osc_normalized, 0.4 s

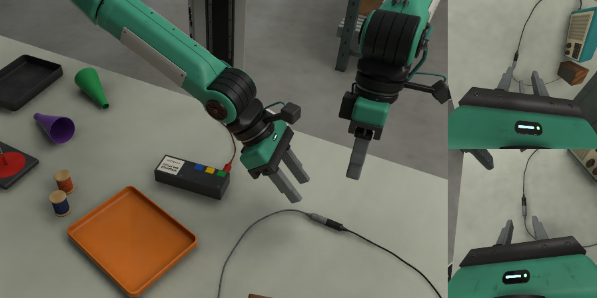R 776 -23 67, 40 52 -75, 82 -57 4, 42. L 818 53 148, 25 -16 -96, 79 -54 29, 42. Camera 1297 -265 683, -71 15 -69, 20 98 0

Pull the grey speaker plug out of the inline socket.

[0.041, 0.044, -0.085, 0.050, 0.022, -0.118, 0.24, 0.004, -0.012, -0.055, 0.011, -0.013, -0.119, 0.24]
